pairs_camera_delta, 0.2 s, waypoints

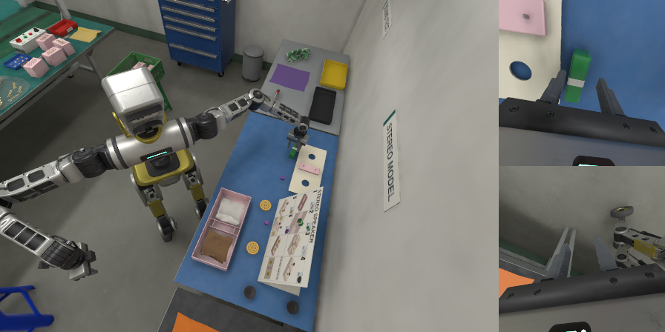R -589 375 868, -8 53 84, -44 -78 45, 40. L 265 -110 1377, -8 53 84, -91 -39 16, 52. Base. Camera 1932, 8 -53 -84

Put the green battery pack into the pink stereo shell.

L: position x=+9 y=-6 z=+5 rotation rx=-0.1 ry=+0.4 rz=+0.6 | base forward=+0 left=+0 turn_left=+0.0
